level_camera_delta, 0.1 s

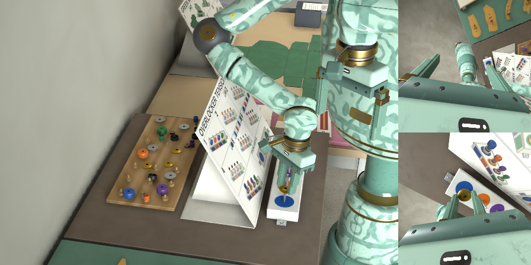R 215 998 1346, -10 100 0, -57 -6 82, 30. L 263 614 1025, 0 100 0, -66 0 75, 110. Base. Camera 1080, 0 53 85, 100 1 0

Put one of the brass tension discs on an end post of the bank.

R500505500500500500491 L500500500 B500500500
